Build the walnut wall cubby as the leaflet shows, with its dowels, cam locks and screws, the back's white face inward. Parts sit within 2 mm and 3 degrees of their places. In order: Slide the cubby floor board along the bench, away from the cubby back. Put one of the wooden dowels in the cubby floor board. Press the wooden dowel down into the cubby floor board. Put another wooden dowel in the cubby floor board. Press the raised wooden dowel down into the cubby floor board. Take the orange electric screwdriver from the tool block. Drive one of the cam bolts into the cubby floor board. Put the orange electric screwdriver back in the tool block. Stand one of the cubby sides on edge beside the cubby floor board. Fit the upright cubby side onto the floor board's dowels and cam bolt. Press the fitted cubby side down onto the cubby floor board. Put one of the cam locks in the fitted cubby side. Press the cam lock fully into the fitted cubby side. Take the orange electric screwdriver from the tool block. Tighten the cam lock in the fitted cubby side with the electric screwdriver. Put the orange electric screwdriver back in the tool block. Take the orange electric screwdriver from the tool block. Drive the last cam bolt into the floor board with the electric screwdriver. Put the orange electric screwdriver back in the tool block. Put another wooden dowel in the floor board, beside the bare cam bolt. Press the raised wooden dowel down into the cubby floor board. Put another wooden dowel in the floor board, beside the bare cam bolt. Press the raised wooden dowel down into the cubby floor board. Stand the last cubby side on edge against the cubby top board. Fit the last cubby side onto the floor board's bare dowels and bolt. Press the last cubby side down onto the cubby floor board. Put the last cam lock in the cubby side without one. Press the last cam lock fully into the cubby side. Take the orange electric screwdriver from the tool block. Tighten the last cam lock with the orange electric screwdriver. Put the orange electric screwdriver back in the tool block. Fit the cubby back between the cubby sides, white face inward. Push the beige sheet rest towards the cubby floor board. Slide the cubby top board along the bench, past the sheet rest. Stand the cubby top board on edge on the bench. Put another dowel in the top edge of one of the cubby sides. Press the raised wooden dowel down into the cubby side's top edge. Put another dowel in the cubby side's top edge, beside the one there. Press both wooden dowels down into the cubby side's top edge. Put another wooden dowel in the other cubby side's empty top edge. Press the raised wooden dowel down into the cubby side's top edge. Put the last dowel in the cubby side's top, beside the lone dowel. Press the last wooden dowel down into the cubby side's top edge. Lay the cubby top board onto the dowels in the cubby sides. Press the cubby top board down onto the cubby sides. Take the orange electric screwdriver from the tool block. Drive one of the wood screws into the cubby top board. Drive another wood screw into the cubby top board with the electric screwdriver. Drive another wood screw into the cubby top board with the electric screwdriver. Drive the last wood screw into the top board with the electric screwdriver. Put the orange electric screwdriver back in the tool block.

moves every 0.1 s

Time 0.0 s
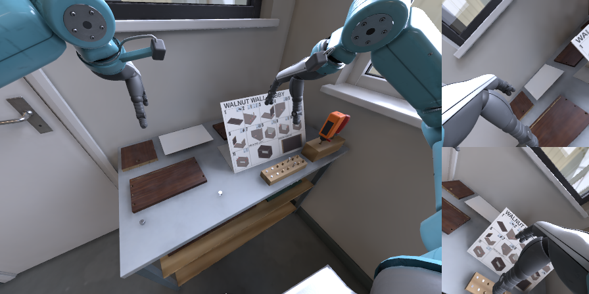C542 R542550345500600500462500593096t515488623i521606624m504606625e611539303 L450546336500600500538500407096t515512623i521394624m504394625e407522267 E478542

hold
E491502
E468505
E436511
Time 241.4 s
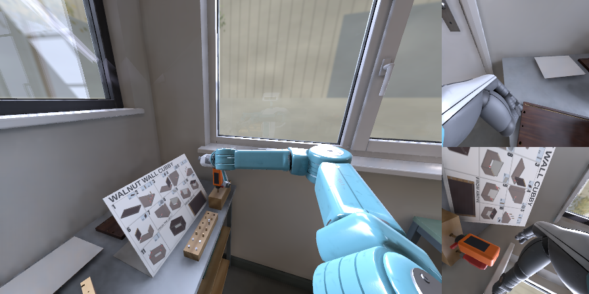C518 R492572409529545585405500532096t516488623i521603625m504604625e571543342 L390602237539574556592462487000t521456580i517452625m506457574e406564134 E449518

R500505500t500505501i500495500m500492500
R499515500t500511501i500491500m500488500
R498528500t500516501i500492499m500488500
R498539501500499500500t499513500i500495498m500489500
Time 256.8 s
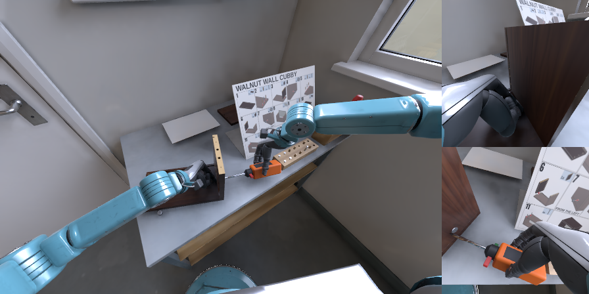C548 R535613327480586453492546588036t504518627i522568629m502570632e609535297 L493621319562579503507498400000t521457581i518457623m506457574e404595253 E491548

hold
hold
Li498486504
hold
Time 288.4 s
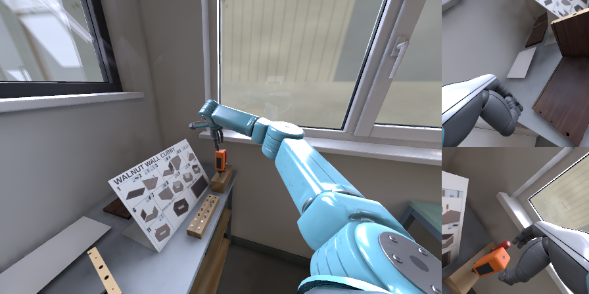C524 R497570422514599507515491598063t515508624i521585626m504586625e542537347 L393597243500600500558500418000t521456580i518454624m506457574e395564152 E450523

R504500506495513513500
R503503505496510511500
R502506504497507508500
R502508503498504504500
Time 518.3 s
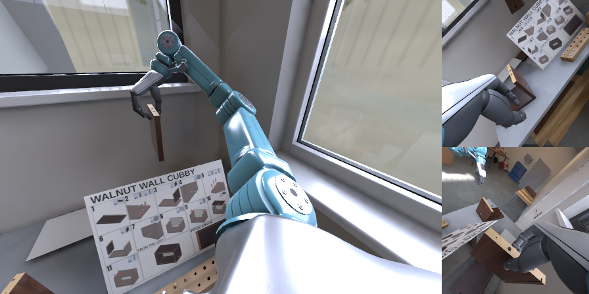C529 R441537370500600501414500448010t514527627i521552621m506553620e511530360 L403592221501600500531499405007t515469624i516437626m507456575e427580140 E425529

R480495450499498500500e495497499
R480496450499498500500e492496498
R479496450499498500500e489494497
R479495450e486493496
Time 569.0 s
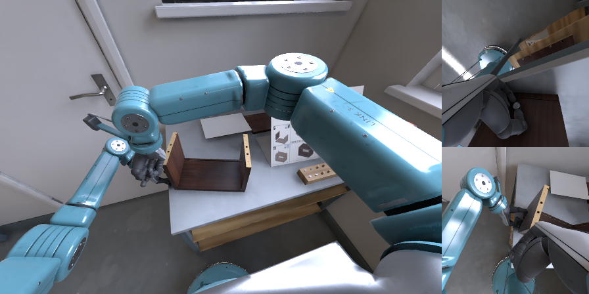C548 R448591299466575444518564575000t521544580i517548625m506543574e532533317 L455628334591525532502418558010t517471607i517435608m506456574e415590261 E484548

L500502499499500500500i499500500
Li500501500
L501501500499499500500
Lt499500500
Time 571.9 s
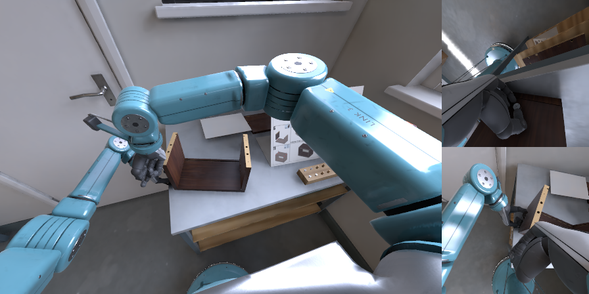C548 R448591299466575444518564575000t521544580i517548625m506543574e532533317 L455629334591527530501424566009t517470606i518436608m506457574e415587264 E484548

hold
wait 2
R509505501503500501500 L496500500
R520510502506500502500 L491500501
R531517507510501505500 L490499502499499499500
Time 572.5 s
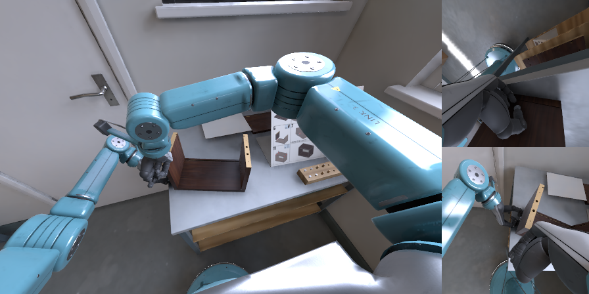C548 R453594300464578448517560578000t521544580i517548625m506543574e536533318 L452629334591527530501424566009t517470606i518436608m506457574e415587264 E484548

R537522512514501507500 L493498502499498498500
R534525521516501507500 L497496503500497497500
R526525530517500507500 L499495504500496496500
R518525538517500507500e525510503 L500495504500496495500
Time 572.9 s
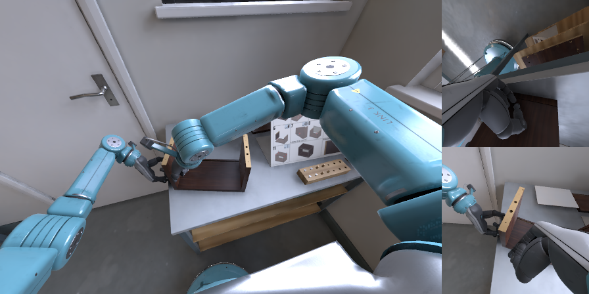C548 R465605311455583468512541590000t521544580i517548625m506543574e551535322 L451627335591523534494425566009t517470606i518436608m506457574e414586264 E484548

R513524542517501508500e521513502 L501496504499496495500
R510523545518501508500e518518501 L502496504499496495500
R508524545518501508500e516522500 L502496504500496496500
R501529538514501506500 L503497502
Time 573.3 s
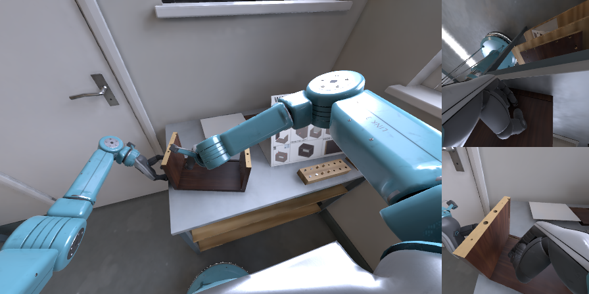C548 R469615330445583488509520598000t521544580i517548625m506543574e559542322 L452624337590517539486426566009t517470606i518436608m506457574e414587264 E484548

R493533529509501504500 L503499500
R488531515 L503500500
R487525504e484519496 L504500500
R489517498e486512497 L504500500i500499500
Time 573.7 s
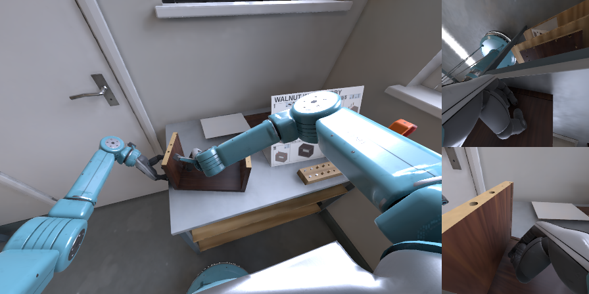C548 R464627336443582493509515598000t521544580i517548625m506543574e555553321 L453625337590517539486426566008t517470606i518437607m506457574e415588264 E484548

R493511497 L504500500
R496508497
R496507497e498511497 L502500500
R497507497e500514497 L502500500
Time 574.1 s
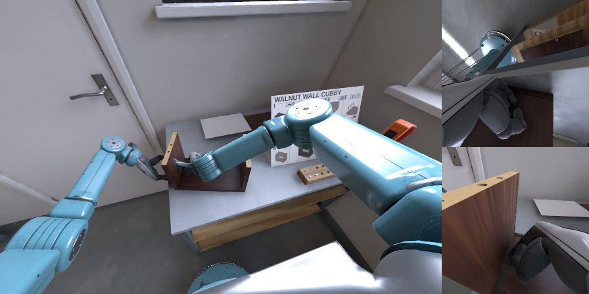C548 R462630334443582493509515598000t521544580i517548625m506543574e553556320 L453625337590517539486426566008t517470606i518437607m506457574e415588264 E484548

R498507498501500500500e501513497 Li499498501
R499506499 Li499498502
R500506499
R500506499 L502500500
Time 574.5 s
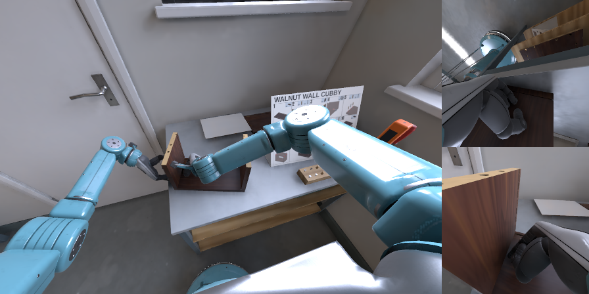C548 R462631335443582495510513599000t521544580i518546624m506543574e553560319 L454625337590517539486426566009t517470606i518436608m506457574e415588264 E484548

hold
R499505498 L503500500
Ri499504501 L503500500
L504500500
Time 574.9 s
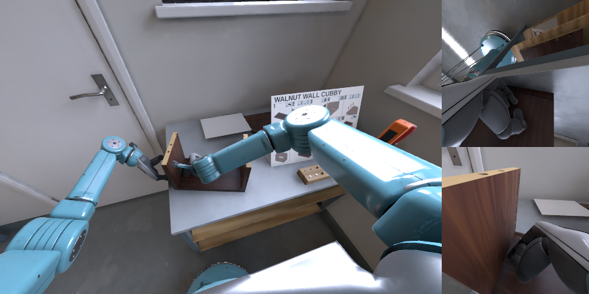C548 R462631335443582495510513599000t521544580i518545623m506543574e553560319 L454625337590518539486426566008t517470606i518437608m506457574e415588263 E484548

R498505497i499505502
Ri499506502 L504500501
Ri499505502 L504500501
Ri499506502
R499505499i499505501 Li499497502
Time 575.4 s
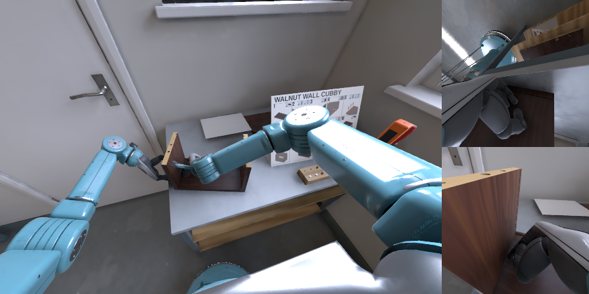C548 R462632334443582494510513599000t521544580i518544623m506543574e553560319 L454625337590518539486426566008t517470606i518437607m506457574e415588264 E484548

Ri499506502
hold
Ri499506502
Ri499508502 Li499496503
Ri499509503
hold
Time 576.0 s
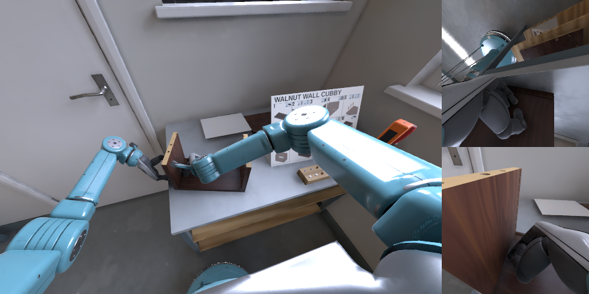C548 R462632335443582494510513599000t521544580i518545623m506543574e553560319 L454625337590518539486426566008t517470606i518437607m506457574e415588264 E484548

Ri498510503
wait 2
Ri498509502
Li498496503
R501504500i498510503 L503500501
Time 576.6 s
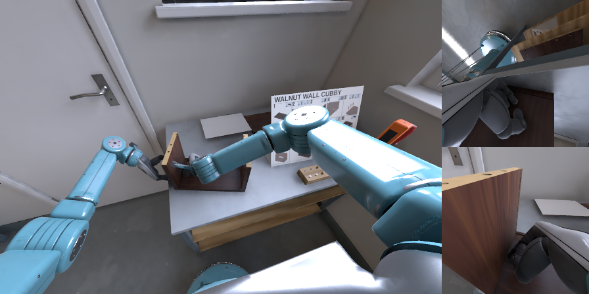C548 R461631334443582494509513599000t521544580i518545624m506543574e553560319 L454625337590518539486426566008t517470606i518437607m506457574e415588264 E484548

R504498502 L496497501i498495503
R509490504i498511503 L488494501
R514483506500499499500 L485488502503502500500i499498501
R517477505501497498500i500498499e517477505 L487480502507504500500i500503498
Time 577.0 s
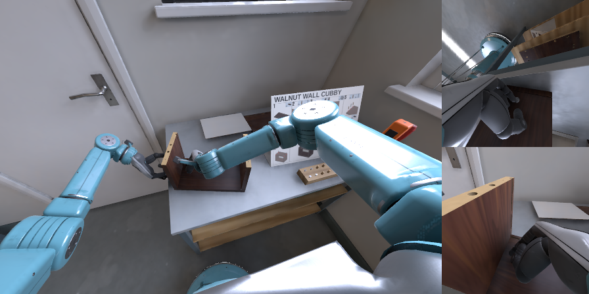C548 R466626336444583494508513599000t521544580i516554626m506543574e556557320 L450621337591516538487424564011t517470606i517432610m506457574e414586264 E484548

R525472504502493495500i501495499 L494471503512507500500i501504498
R532468503504490492500i501496499 L499466504515509501500i501503498
R537466503504489490500i500499500 L503463505516510501500e491492503
R539465503504488489500i500499500e533458497 L503462505516510500500e492491504
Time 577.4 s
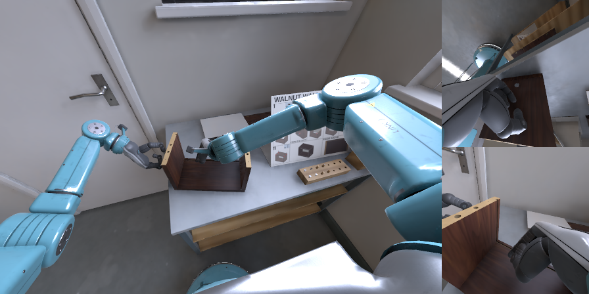C548 R478615337453588492498508600000t521544580i517549625m506543574e568543321 L449608339595511530495413549009t517470606i518436608m506457574e410583265 E484548

R539464503505488489500e534457493 L503462505517510500500e495490505
R539463503505488489500e535460489 L503461505517510500500
R540464502504487489500e535462484 L503461505517510500500
R539464502504487489500 L503463505517510500500e498485508
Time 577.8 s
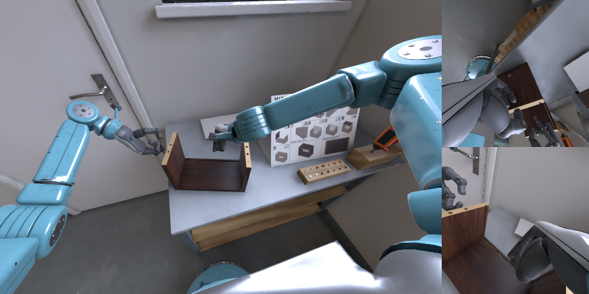C548 R497599339470595492479502598000t521544580i517547624m506543574e583528317 L451590341599505516501403524009t517470606i518436608m506457574e408579267 E484548

R539463502505488490500 L504464505517510500500
R539466502504488489500 L504472504516510501500
R538463504504488489500e536483474 L503478505516510501500
R539464502504488489500e533491474 L502488502516511501500
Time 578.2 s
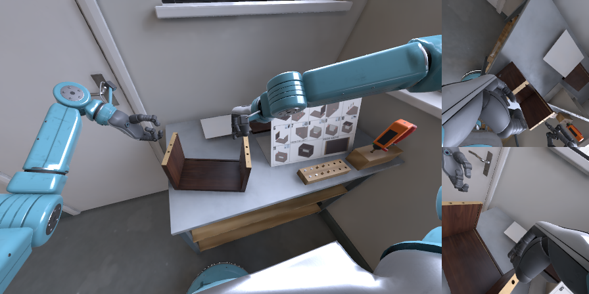C548 R514583340486599495462500593000t521544580i517547624m506543574e598517307 L452579342600505502505400500009t517470606i518436608m506457574e408573270 E484548

R537466502505488490500 L502495501516511501500
R534469502504489490500 L502498502517510502500
R527476501503492492500 L503500502516510502500
R518483501502494495500 L503500501516510502500
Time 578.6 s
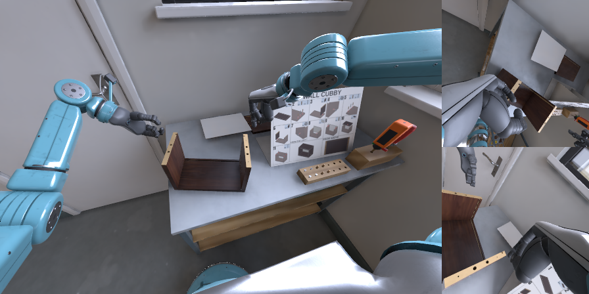C548 R527572340498600500450499586000t521544580i517547624m506543574e610516297 L453578342599509488506403475009t517470606i518436608m506457574e408572271 E484548

R509492501501497497500 L503500501516511502500
R503497501 L502500501516511502500
L502499502516510502500
R500500500 L503499501516510502500
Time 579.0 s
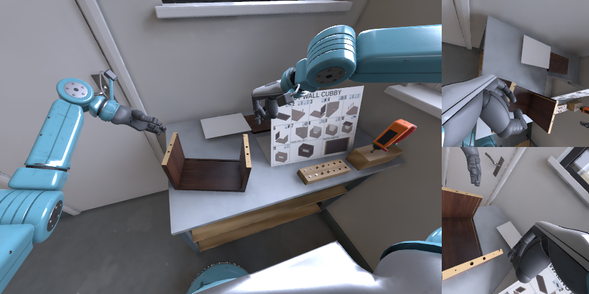C548 R529570341500600500448500586000t521544580i517547624m506543574e611516296 L454578342596516476503412452009t517470606i518436608m506457574e409572272 E484548

L503499501516511502500
L503499501516511502500
L502498501516511503500
L502498500516511503500
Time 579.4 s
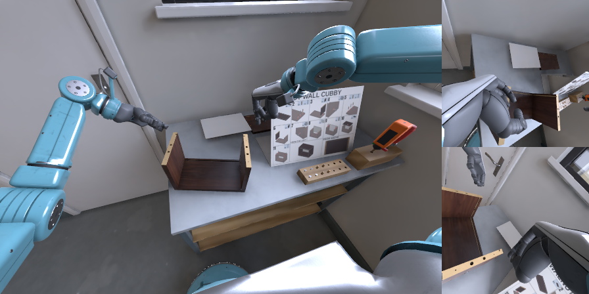C548 R529570341500600500448500586000t521544580i517547624m506543574e611516296 L455578342590527466497426433009t517470606i518436608m506457574e410571272 E484548

L502498500516511503500
L502499500516511503500
L502499500516511504500
L502499500515511504500
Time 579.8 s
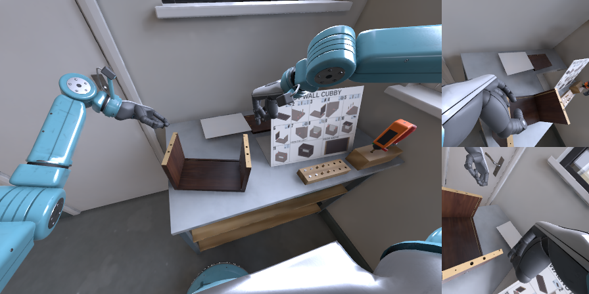C548 R529570341500600500448500586000t521544580i517547624m506543574e611516296 L456578341582541459488443419009t517470606i518436608m506457574e410571273 E484548

L502498500515511503500
L502499500516511503500
L502499500516511503500
L501499500515511504500
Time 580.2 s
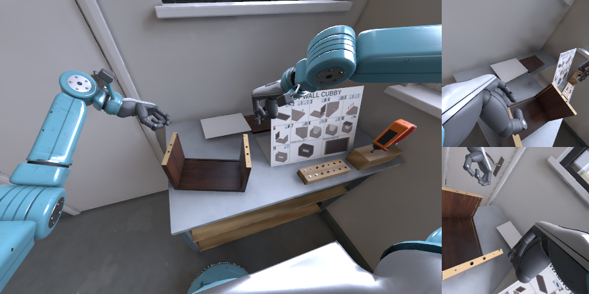C548 R529570341500600500448500586000t521544580i517547624m506543574e611516296 L456577341573554458476462411009t517470606i518436608m506457574e410570273 E484548

L501498501515511504500
L501498501516511504500
L501499501516511504500
L501499501515511505500
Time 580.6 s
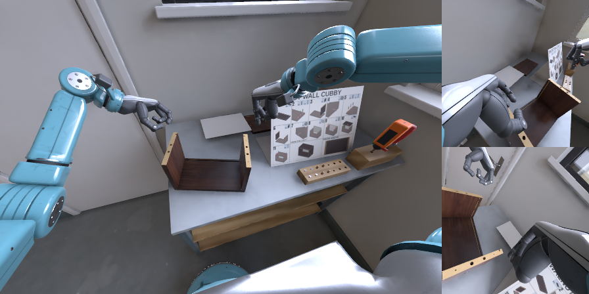C548 R529570341500600500448500586000t521544580i517547624m506543574e611516296 L456578342562568461463481409009t517470606i518436608m506457574e410570273 E484548

L501498501515511505500
L501498501515511504500
L501499501515511504500
L501499501515511505500
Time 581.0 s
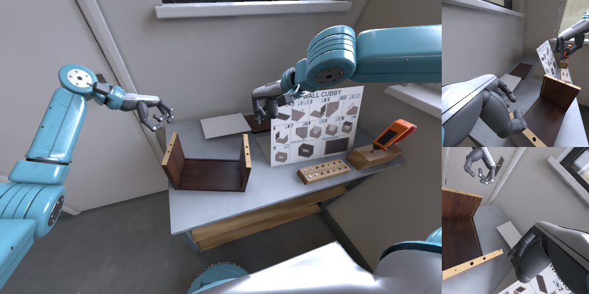C548 R529570341500600500448500586000t521544580i517547624m506543574e611516296 L456577342551580468450497414009t517470606i518436608m506457574e410569274 E484548

L501498501516511505500
L501498501515511505500
L501497501515511505500
L501495502515511505500
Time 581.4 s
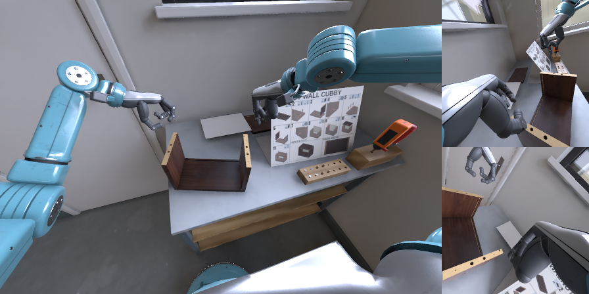C548 R529570341500600500448500586000t521544580i517547624m506543574e611516296 L456576343540589480436511424009t517470606i518436608m506457574e410569274 E484548

L501494502515511505500
L502493503515511505500
L502492503515511506500
L501492503515511506500
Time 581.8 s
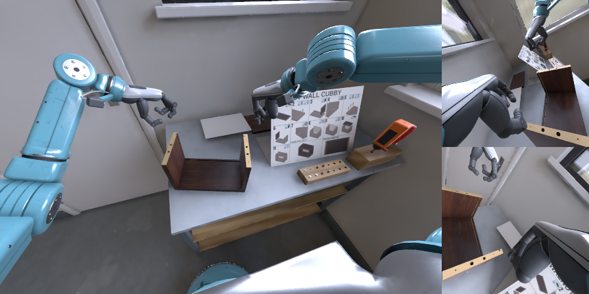C548 R529570341500600500448500586000t521544580i517547624m506543574e611516296 L456574345530595495423521439009t517470606i518436608m506457574e410568274 E484548

L501492502515511506500
L501492502515510505500
L501492503515510505500
L501492503515511506500
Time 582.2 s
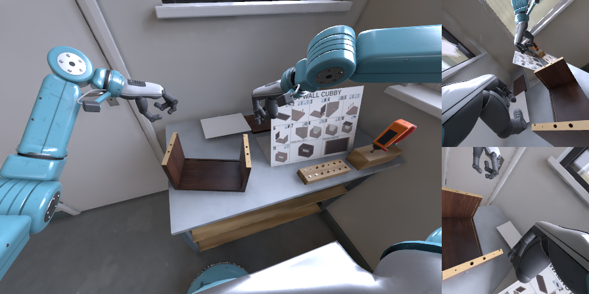C548 R529570341500600500448500586000t521544580i517547624m506543574e611516296 L456570347523597512413526457009t517470606i518436608m506457574e410567275 E484548

L502492502515511506500
L502492502515511506500
L502491503515511506500
L502490503515510507500
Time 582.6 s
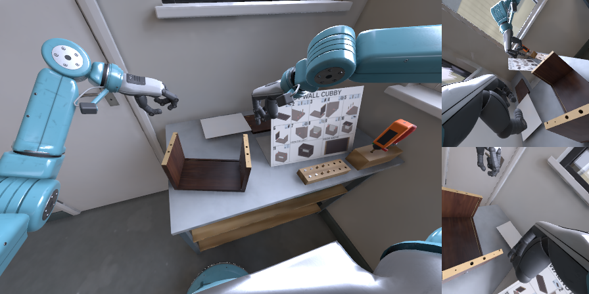C548 R529570341500600500448500586000t521544580i517547624m506543574e611516296 L457567349517594530406524477009t517470606i518436608m506457574e409565275 E484548

L503489502515510507500
L503489502515510507500
L503489503515511507500
L503490503515511507500
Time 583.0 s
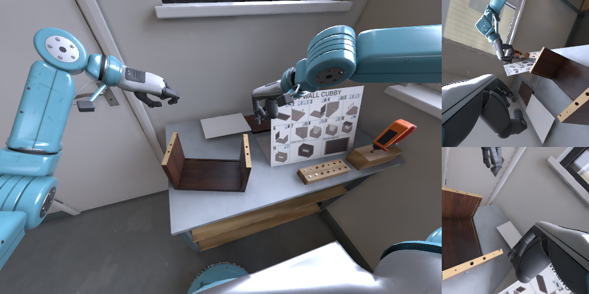C548 R529570341500600500448500586000t521544580i517547624m506543574e611516296 L458562351513587548401517497009t517470606i518436608m506457574e409564276 E484548

L503490503515510507500
L503490503514510507500
L503490503514510506500
L502491503513510506500
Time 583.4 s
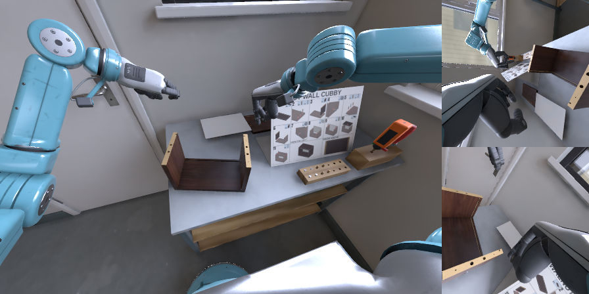C548 R529570341500600500448500586000t521544580i517547624m506543574e611516296 L459557352514576563401506514009t517470606i518436608m506457574e409562276 E484548

L501493502511507505500
L501495501507505503500
L501498500504503501500
hold
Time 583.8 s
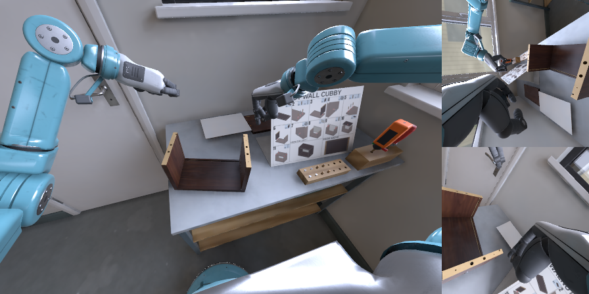C548 R529570341500600500448500586000t521544580i517547624m506543574e611516296 L460555353515570569402500521009t517470606i518436608m506457574e409562276 E484548

L500500500500500500500
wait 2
B501497495
B502493485
B504488474
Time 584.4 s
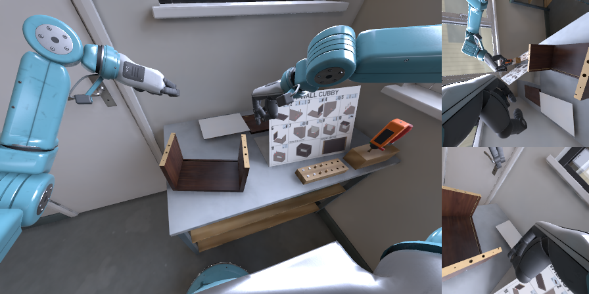C548 R529570341500600500448500586000t521544580i517547624m506543574e612516296 L460555353515571569402501521009t517470606i518436608m506457574e409562276 E484548

B506482464
B507477455
B508473446
B509470439
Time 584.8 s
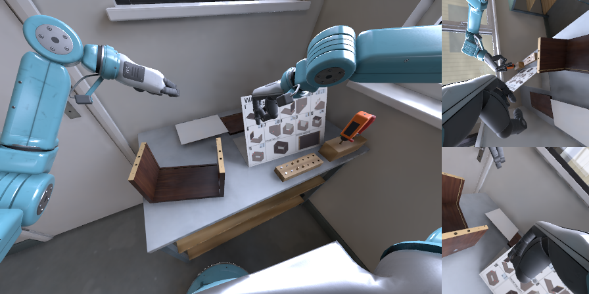C548 R529570340500600500448500586000t521544580i517547624m506543574e611516296 L460555353515571569402500521009t517470606i518436608m506457574e409562276 E484548

B510467433
B510465427
B510463423
B510461421
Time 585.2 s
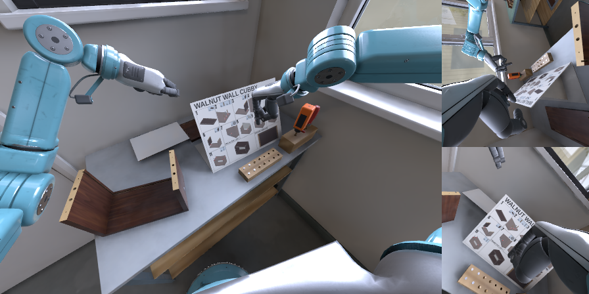C548 R529570340500600500448500586000t521544580i517547624m506543574e611516296 L460555353515571569402500521009t517470606i518436608m506457574e409562276 E484548

B511460421
B511461421
B511462423
B510464426
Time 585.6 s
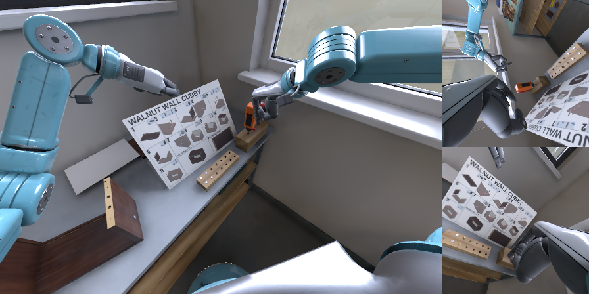C548 R529570340500600500448500586000t521544580i517547624m506543574e615516294 L460555353515571569402500521009t517470606i518436608m506457574e413562280 E484548

B509467432
B509470438
B508473445
B507477453
